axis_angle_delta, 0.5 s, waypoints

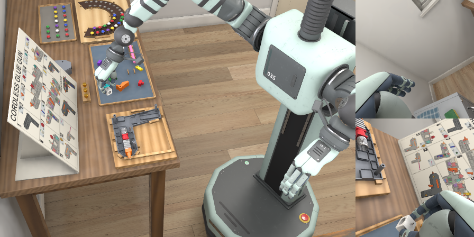R 510 -429 63, -1 0 -100, 99 11 -1, 7, tips 12 25 104, 13 53 105, 5 37 53, -9 36 48. L 418 308 306, 0 0 -100, -100 0 0, 81, tips 13 10 103, 18 -89 104, 3 -89 105, -11 -90 102. Base. Camera 1007 569 1096, -44 -53 -73, -80 60 4

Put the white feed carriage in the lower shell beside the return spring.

right position: 2.4 10.0 1.0; rotation: 0.00 0.00 -1.00 18.3; gripper: 0.0; thumb: 0.1 1.2 -0.4; index: 0.2 -1.2 -0.4; middle: 0.0 0.0 0.0; ring: 0.0 0.0 0.0
left position: 0.1 0.1 -0.1
base: 0.0 0.0 0.0
